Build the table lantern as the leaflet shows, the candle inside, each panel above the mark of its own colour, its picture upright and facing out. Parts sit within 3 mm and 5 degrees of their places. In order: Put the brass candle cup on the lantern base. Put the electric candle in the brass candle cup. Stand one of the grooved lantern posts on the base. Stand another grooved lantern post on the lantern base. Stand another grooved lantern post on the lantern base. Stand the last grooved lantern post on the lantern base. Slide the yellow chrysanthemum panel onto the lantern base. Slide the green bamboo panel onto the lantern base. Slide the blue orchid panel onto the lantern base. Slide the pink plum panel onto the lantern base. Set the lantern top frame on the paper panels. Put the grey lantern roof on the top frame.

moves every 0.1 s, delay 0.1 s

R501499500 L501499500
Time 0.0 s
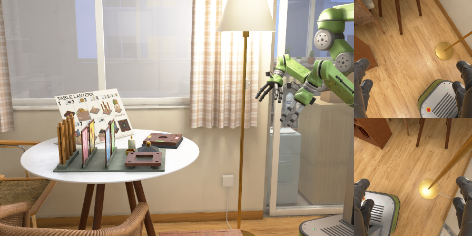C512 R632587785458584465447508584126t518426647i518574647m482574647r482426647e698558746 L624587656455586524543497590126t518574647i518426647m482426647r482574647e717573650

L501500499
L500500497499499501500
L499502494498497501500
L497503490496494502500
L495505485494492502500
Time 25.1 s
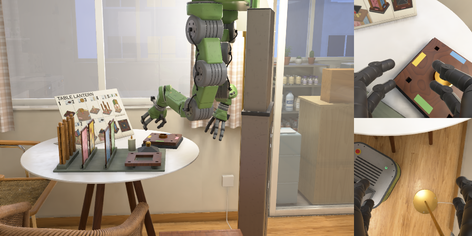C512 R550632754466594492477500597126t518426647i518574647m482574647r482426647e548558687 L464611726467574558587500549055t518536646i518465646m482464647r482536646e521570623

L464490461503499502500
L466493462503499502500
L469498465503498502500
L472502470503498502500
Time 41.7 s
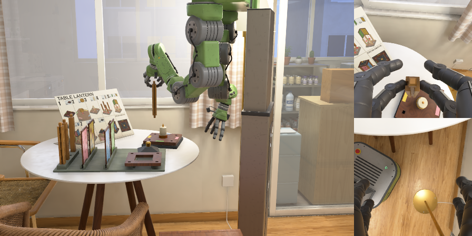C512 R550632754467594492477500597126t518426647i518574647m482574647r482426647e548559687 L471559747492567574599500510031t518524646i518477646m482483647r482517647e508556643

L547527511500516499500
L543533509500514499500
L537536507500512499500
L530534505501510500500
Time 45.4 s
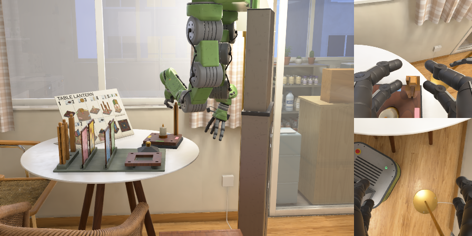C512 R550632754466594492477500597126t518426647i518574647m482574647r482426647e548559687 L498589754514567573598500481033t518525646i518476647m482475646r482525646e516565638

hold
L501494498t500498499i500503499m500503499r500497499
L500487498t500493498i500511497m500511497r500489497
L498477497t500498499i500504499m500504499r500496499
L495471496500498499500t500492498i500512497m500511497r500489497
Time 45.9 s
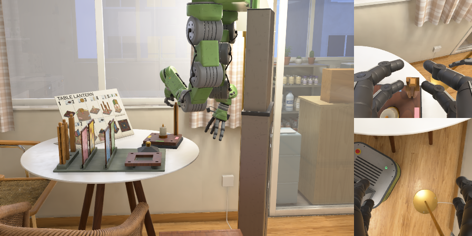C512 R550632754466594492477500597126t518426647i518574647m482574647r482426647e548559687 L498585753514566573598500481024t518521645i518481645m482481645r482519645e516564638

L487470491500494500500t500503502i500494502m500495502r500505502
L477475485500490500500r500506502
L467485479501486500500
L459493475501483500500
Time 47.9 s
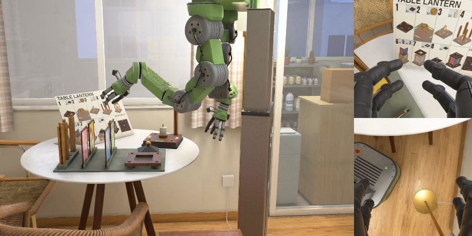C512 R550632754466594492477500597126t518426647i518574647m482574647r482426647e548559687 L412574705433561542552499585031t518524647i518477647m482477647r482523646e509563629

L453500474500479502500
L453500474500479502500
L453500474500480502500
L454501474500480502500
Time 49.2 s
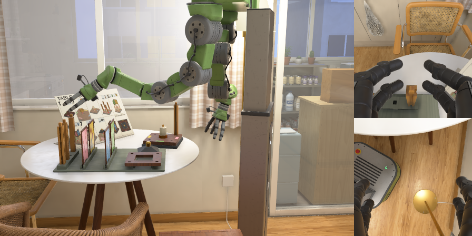C512 R550632754466594492477500597126t518426647i518574647m482574647r482426647e548559687 L372578682418557499499500600031t518524647i518477647m482477647r482523646e487555640

hold
L501500501
hold
L501499500
hold
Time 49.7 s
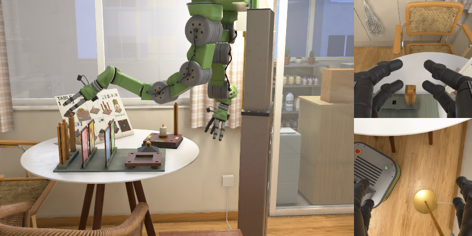C512 R550632754467594492477500597126t518426647i518574647m482574647r482426647e548559687 L372578683418557499499500600031t518524647i518477647m482477647r482523646e487555640

hold
L501507498500499500500
L501516497
L501523497
L500523497
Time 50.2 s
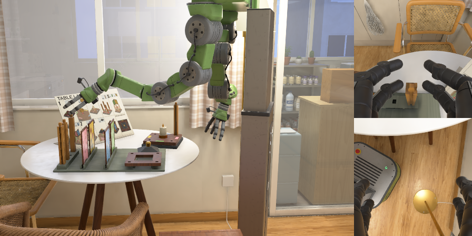C512 R550632754466594492477500597126t518426647i518574647m482574647r482426647e548559687 L372582682418557498498500600031t518524647i518477647m482477647r482523646e487556640

L501519498
L501512499
hold
hold
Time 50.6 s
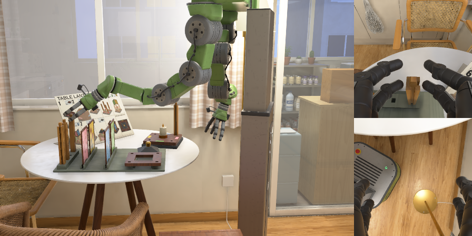C512 R550632754467594492477500597126t518426647i518574647m482574647r482426647e548559687 L372589681418557498498500600031t518524647i518477647m482477647r482523646e488557640

hold
hold
Lm500507500r500493500
hold
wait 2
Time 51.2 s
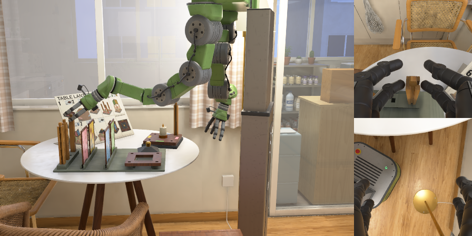C512 R550632754467594492477500597126t518426647i518574647m482574647r482426647e548559687 L372589682418557498498500600031t518524647i518477647m482481647r482519647e488558640

Lm500503500r500497500
Lm500504500r500495500
Lm500505499r500494499
Lm500506498r500493498
Lm500507497r500492497
Lm500507496
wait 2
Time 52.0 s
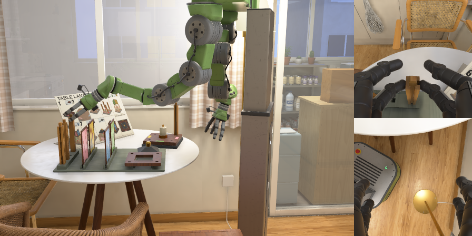C512 R550632754467594492477500597126t518426647i518574647m482574647r482426647e548559687 L372589682418557498498500600031t518524647i518477647m482483647r482516647e488558640

L501494499
L501488500
L503481504500502500500
L505477509500504500500
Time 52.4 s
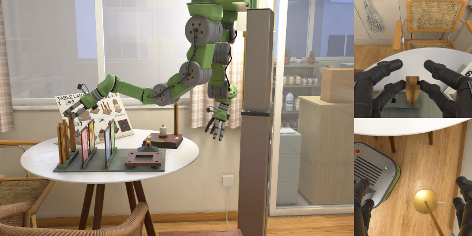C512 R550632754467594492477500597126t518426647i518574647m482574647r482426647e548559687 L372587681418557498498500600031t518524647i518477647m482483646r482516647e488557640

L510477518500508500500
L514482527500512500500
L519490535500515500500
L521495541500518500500
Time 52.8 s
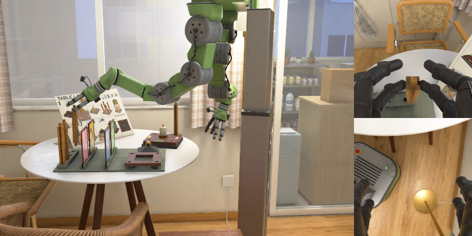C512 R550632754467594492477500597126t518426647i518574647m482574647r482426647e548559687 L376579689419558507509500600031t518524647i518477647m482483646r482516647e489556640

L524499543500520500500
L525500543500520500500
L526500541500520500500
L526499540501520500500
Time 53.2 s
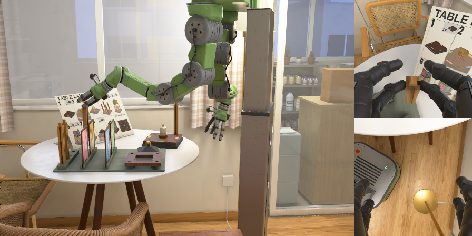C512 R550632754467594492477500597126t518426647i518574647m482574647r482426647e548559687 L385578707423558528534501594031t518524647i518477647m482483646r482516647e492557642

L527499537501520500500
L529500536501520500500
L531500534500520500500
L533500532500520500500
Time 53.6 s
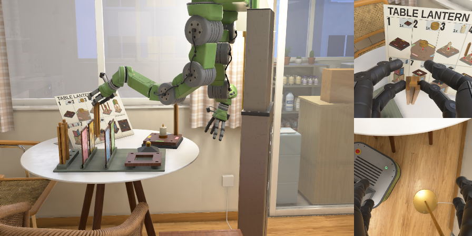C512 R550632754467594492477500597126t518426647i518574647m482574647r482426647e548559687 L396578724434557548559500581031t518524647i518477647m482483646r482516647e494557643

L534499530501520499500
L535500528501520499500
L537499525500520500500
L540500524500520500500
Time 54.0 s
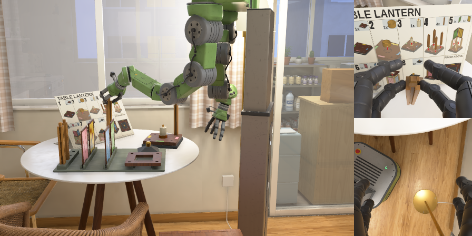C512 R550632754467594492477500597126t518426647i518574647m482574647r482426647e548559687 L410578737449557564579500562031t518524647i518477647m482483646r482516647e496557644

L541500521500520499500
L542500519500520499500
L543499518501520500500
L545499516501520500500
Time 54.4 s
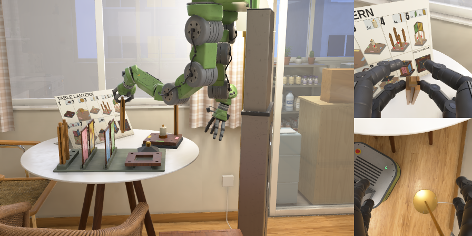C512 R550632754467594492477500597126t518426647i518574647m482574647r482426647e548559687 L427578747469558575593500538031t518524647i518477647m482483646r482516647e498558644

L546500514500521499500
L547500513500521499500
L548500512500520499500
L549501511500519500500
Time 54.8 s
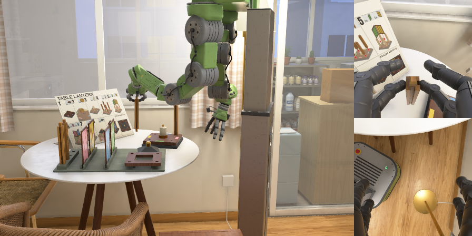C512 R550632754467594492477500597126t518426647i518574647m482574647r482426647e548559687 L446578754491557581599500510031t518524647i518477647m482483646r482516647e500558645

L544502509500518500500
L537504507500515499500
L525505504500511499500
L515506502500507499500
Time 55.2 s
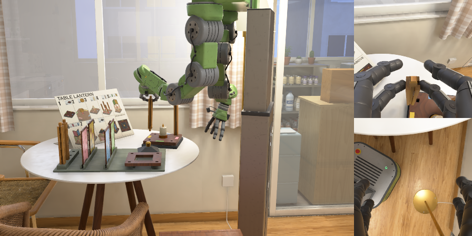C512 R550632754466594492477500597126t518426647i518574647m482574647r482426647e548559687 L465579758511557581599501486031t518524647i518477647m482483646r482516647e502558646

L507503500
L503501499
hold
hold
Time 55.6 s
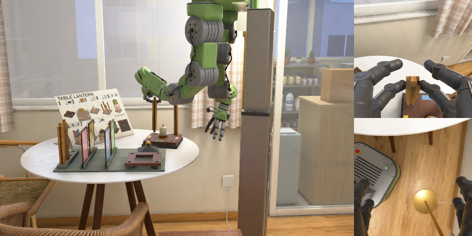C512 R550632754467594492477500597126t518426647i518574647m482574647r482426647e548559687 L469581759516557580598500480031t518524647i518477647m482483646r482516647e502558647

hold
hold
L500499498
hold
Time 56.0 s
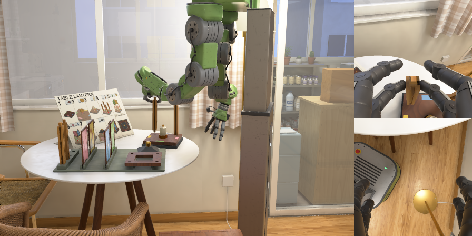C512 R550632754466594492477500597126t518426647i518574647m482574647r482426647e548559687 L469581759517557580598500480031t518524647i518477647m482483646r482516647e502558647

hold
hold
L501501499500501500500
L501503499500502500500
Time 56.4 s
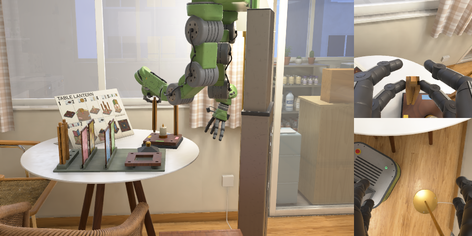C512 R550632754467594492477500597126t518426647i518574647m482574647r482426647e548559687 L469581759517557580598500480031t518524647i518477647m482483646r482516647e502558646

L500506499500502500500
L500507499501502500500
L501509499
L501509499
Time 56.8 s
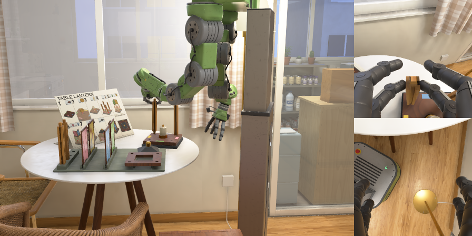C512 R550632754467594492477500597126t518426647i518574647m482574647r482426647e548559687 L469584759519557580597499477031t518524647i518477647m482483646r482516647e502558647

L501511498
L501508499
L501506499
hold
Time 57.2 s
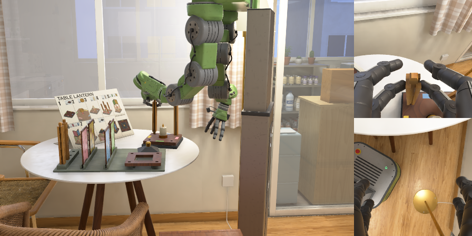C512 R550632754466594492477500597126t518426647i518574647m482574647r482426647e548559687 L469587759519557580597500477031t518524647i518477647m482483646r482516647e502559647

hold
hold
L501499498
L501497499
L501495499
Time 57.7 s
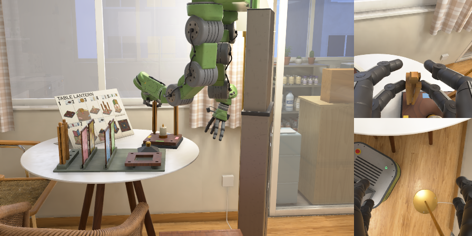C512 R550632754466594492477500597126t518426647i518574647m482574647r482426647e548559687 L469587759519557580597499477031t518524647i518477647m482483646r482516647e502559647

L501493499
L501494499
L501494499500500500500
L501495499
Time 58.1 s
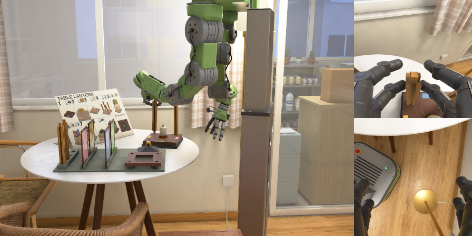C512 R550632754466594492477500597126t518426647i518574647m482574647r482426647e548559687 L469585759519557580597499477031t518524647i518477647m482483646r482516647e502559647

hold
hold
L500501499
L500504499500500499500
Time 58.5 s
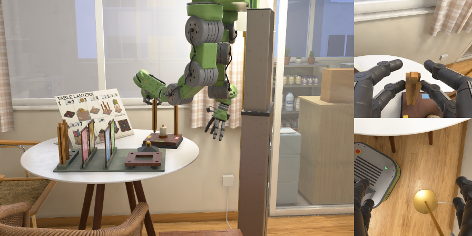C512 R550632754467594492477500597126t518426647i518574647m482574647r482426647e548559687 L469585759519557580597499477031t518524647i518477647m482483646r482516647e502558647

L500506499
L500507499
L501509499
L501510499
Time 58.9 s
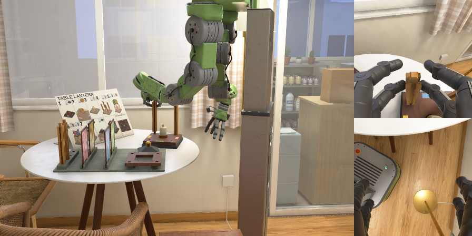C512 R550632754467594492477500597126t518426647i518574647m482574647r482426647e548559687 L468588759520557580597498477031t518524647i518477647m482483646r482516647e501559647

L501509499
L501506499
L501503499
hold
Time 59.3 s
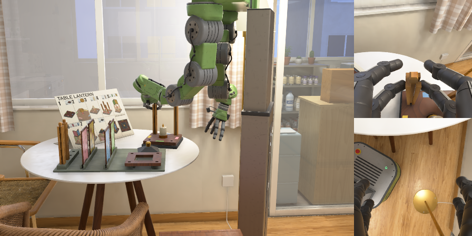C512 R550632754466594492477500597126t518426647i518574647m482574647r482426647e548559687 L469591759520557580597498477031t518524647i518477647m482483646r482516647e502559647

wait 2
Lt500501500i500499500m500492500r500508500
Lm500490500r500510500
Lm500491499r500510499
Lm500494500r500507500
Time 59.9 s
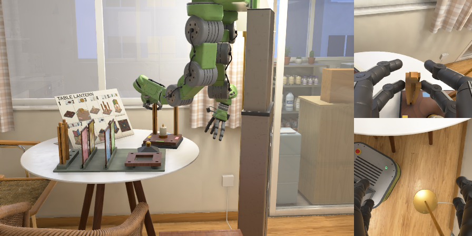C512 R550632754467594492477500597126t518426647i518574647m482574647r482426647e548559687 L469591759520557580597498477032t518524647i518476647m482478646r482521647e502560647

Lm500499501r500501500
Lm500501501
Lm500502501r500498500
hold
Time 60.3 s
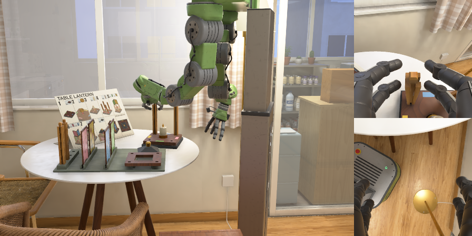C512 R550632754467594492477500597126t518426647i518574647m482574647r482426647e548559687 L469591759520557580597498477033t518524647i518476647m482474646r482526647e502560647

hold
L500493499t500498500i500502500m500501500r500498500
L500485499t500499500i500501500m500502500
L500473498r500499500
L498465495m500501500
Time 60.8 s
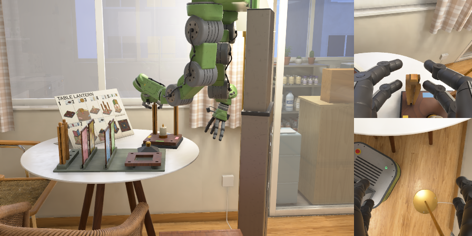C512 R550632754467594492477500597126t518426647i518574647m482574647r482426647e548559687 L469589759520557580597498477031t518523647i518477647m482476646r482524647e501559647

L492464488499500500500
L484469481497499501500
L474480471496498501500
L467491463495498501500
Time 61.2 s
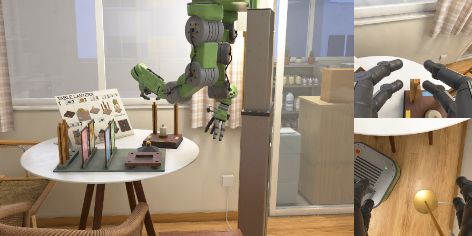C512 R550632754466594492477500597126t518426647i518574647m482574647r482426647e548559687 L465575755519558579598499478031t518523647i518477647m482477646r482524646e500556646

L463497458494498501500
L461499456494498501500
L461500456494497501500
L461501456493497501500
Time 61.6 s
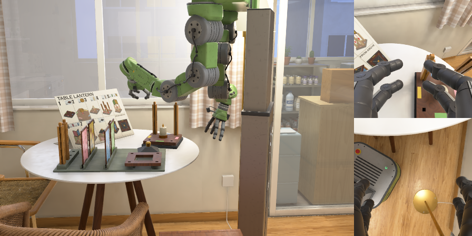C512 R550632754466594492477500597126t518426647i518574647m482574647r482426647e548559687 L450573739515564575598499481031t518523647i518477647m482477646r482524646e495554642

L461501456493497501500
L461501456493497501500
L461501456493497502500
L460500455493497502500
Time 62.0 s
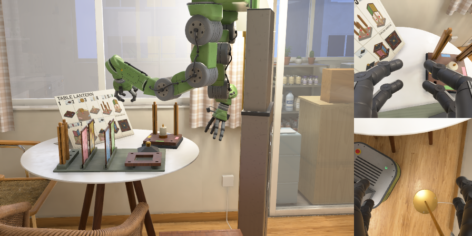C512 R550632754466594492477500597126t518426647i518574647m482574647r482426647e548559687 L434574721511571570599498486031t518523647i518477647m482477646r482524646e489551637

L461500456493497501500e479491492
L461500457494497501500e477490492
L461501457493497501500e477488492
L461500456493497501500e476486491
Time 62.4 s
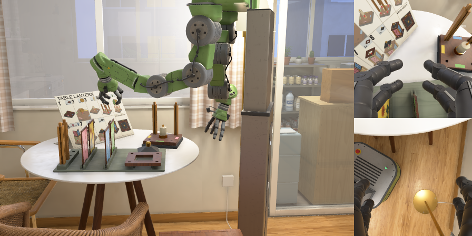C512 R550632754466594492477500597126t518426647i518574647m482574647r482426647e548559687 L417574703507577564599499490031t518523647i518477647m482477646r482524646e481547634

L462499457493497501500e475485491
L462500457493497501500e475484490
Re500499500 L461499457494497501500e473484490
L461500456493497501500
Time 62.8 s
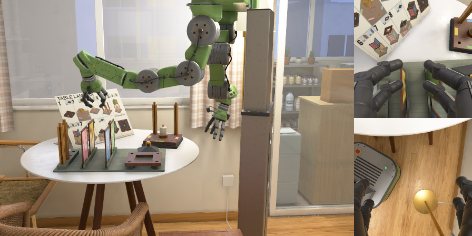C512 R550632754466594492477500597126t518426647i518574647m482574647r482426647e548559687 L401575685504582556600499494031t518523647i518477647m482477646r482524646e470541630

L461500456493497501500
L463500458493497501500
L466502462494497502500
L470504467495497502500
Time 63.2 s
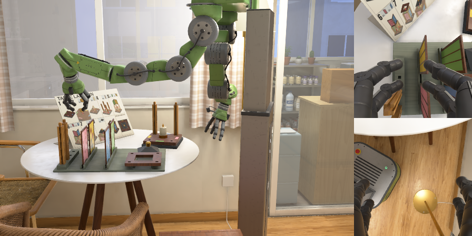C512 R550632754466594492477500597126t518426647i518574647m482574647r482426647e548559687 L384576667503587549600498497031t518523647i518477647m482477646r482524646e458532625

L479507476496498501500
L487507485497498501500
hold
L500501499
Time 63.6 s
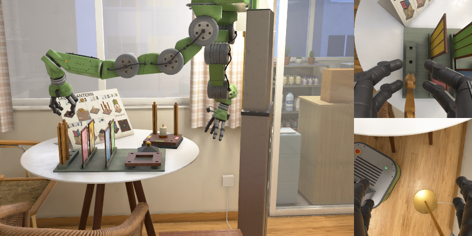C512 R550632754466594492477500597126t518426647i518574647m482574647r482426647e548559687 L374578656501590544600499500031t518523647i518477647m482477646r482524646e451526621

hold
hold
hold
hold
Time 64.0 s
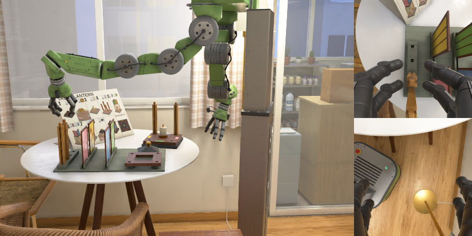C512 R550632754467594492477500597126t518426647i518574647m482574647r482426647e548559687 L374579655500590544600500501031t518523647i518477647m482477646r482524646e451526621

L501499501
L501499502
hold
hold
hold
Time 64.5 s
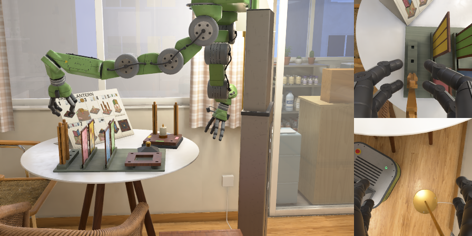C512 R550632754467594492477500597126t518426647i518574647m482574647r482426647e548559687 L374579656500590544600500501031t518523647i518477647m482477646r482524646e451526621

L502507499
L502516498
L502523498
L501523499
L501519499
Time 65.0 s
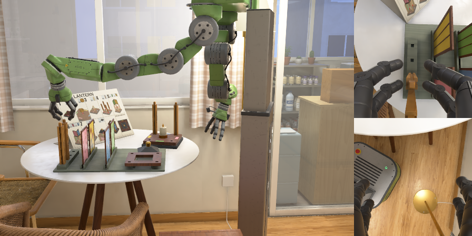C512 R550632754467594492477500597126t518426647i518574647m482574647r482426647e548559687 L374584655500590544600500501031t518523647i518477647m482477646r482524646e451528621

L501512500
L501504500
hold
hold
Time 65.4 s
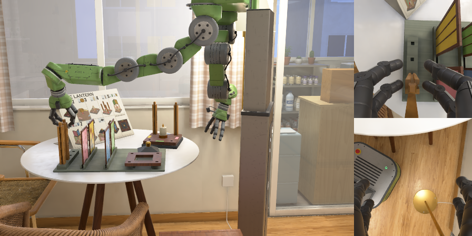C512 R550632754467594492477500597126t518426647i518574647m482574647r482426647e548559687 L374591655500590544600500501031t518523647i518477647m482477646r482524646e451529621

L502499500
Lm500507500r500493500
hold
hold
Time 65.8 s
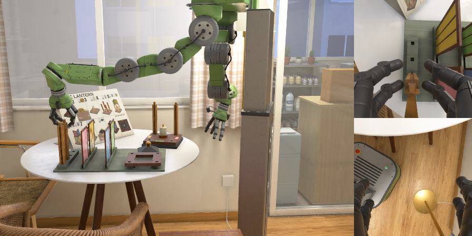C512 R550632754467594492477500597126t518426647i518574647m482574647r482426647e548559687 L374590655500590544600500501031t518523647i518477647m482479646r482521647e451530621

hold
Lm500503500r500497500
Lm500504500r500496500
Lm500506500r500494500
Lm500507499r500493499
Lm500507498r500493498
Lm500508497r500493496
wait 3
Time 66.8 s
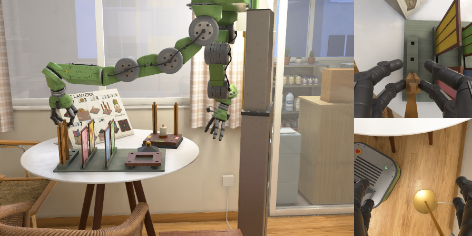C512 R550632754467594492477500597126t518426647i518574647m482574647r482426647e548559687 L374590655500590544600500501031t518523647i518477647m482484647r482517647e451530621

L501493500
L502486500
L504474502
L508464505
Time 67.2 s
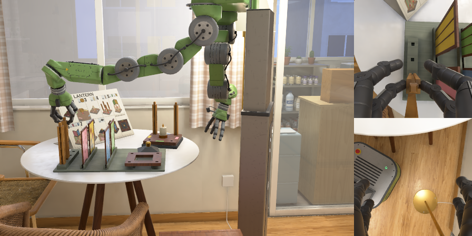C512 R550632754467594492477500597126t518426647i518574647m482574647r482426647e548559687 L374587655500590544600500501031t518523647i518477647m482484647r482517647e451529621

L513454511500501500500
L519450516e509491507
L524448520500502500500e509492509
L526449522500502499500
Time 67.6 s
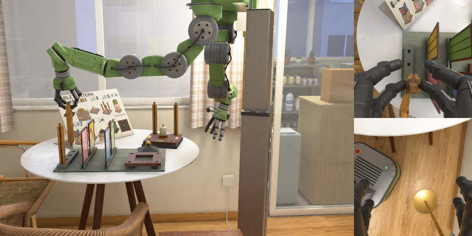C512 R550632754467594492477500597126t518426647i518574647m482574647r482426647e548558687 L380569660499590544600501501031t518523647i518477647m482484647r482517646e455527623

L528452523500502499500
L529455524500503499500
L532462527500503499500
L536471530500503499500
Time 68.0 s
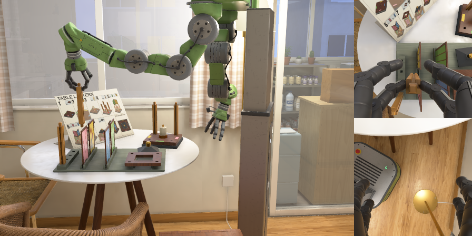C512 R550632754467594492477500597126t518426647i518574647m482574647r482426647e548558687 L391550670500590543600501497031t518523647i518477647m482484647r482517646e461522627

L541483534500503499500
L545492537501504499500
L546497539500504498500
L547500539500504498500
